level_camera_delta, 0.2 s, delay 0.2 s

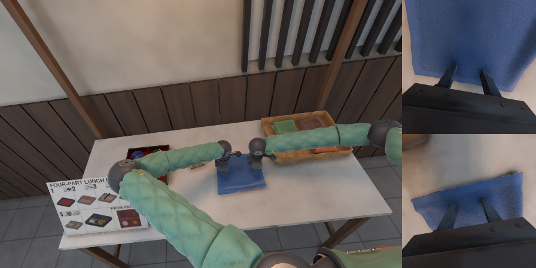R 190 1061 663, 0 100 0, 2 0 -100, 56. L 20 1060 660, 0 100 0, 1 0 -100, 55. Base. Camera 1878, -8 74 67, 99 10 0

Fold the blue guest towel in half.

R501505500 L500504500 B500500500
